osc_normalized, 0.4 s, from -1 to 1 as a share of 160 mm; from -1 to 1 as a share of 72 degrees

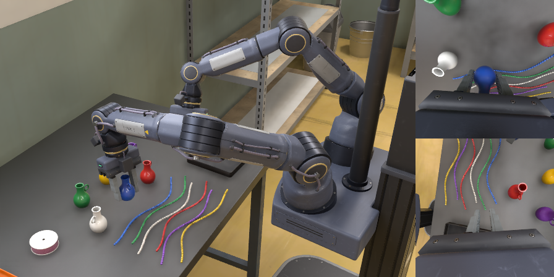R 443 230 109, -15 40 -90, 94 33 -1, 21. L 465 473 75, -21 4 -98, -19 -98 0, 48. Camera -389 1272 956, 50 -69 -52, -81 -58 0

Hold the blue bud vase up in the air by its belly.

[0.000, 0.000, 0.000, 0.000, 0.000, 0.000, 0.62, -0.014, -0.019, 0.194, -0.067, -0.066, 0.068, 0.28]
